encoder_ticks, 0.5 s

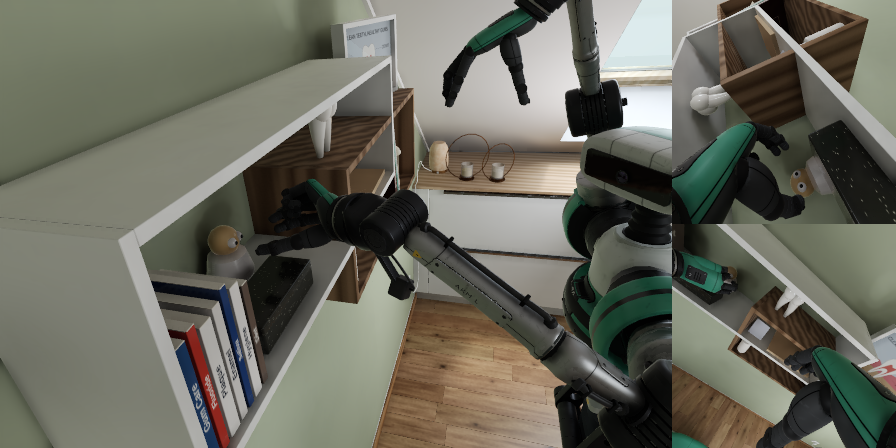R joints 163 -10 -96 28 118 -115 42, 293 50 219, 0 0 -100, 100 0 0, 96, tips 15 -12 123, 21 106 124, 4 106 125, -13 107 122, -28 104 102. L joints -31 115 62 85 124 -42 -90, 573 335 90, 94 17 -30, -18 98 -1, 63, tips 15 -8 124, 24 -86 126, 6 -86 125, -10 -40 66, -22 -39 60. Torso joints 461. Camera 281 832 391, 32 -83 -46, -94 -31 -9
3903,1937,958,2367,3396,738,2531,96,15,-12,123,21,106,124,4,106,125,-13,107,122,-28,104,102,1690,3358,2752,3016,3456,1568,1024,63,15,-8,124,24,-86,126,6,-86,125,-10,-40,66,-22,-39,60,461

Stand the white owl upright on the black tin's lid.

3904,1938,959,2370,3397,738,2534,96,15,-12,123,21,106,124,4,106,125,-13,107,122,-28,104,102,1555,3474,2801,2812,3569,1574,876,63,15,-8,124,24,-85,126,6,-86,125,-10,-40,67,-21,-39,60,461
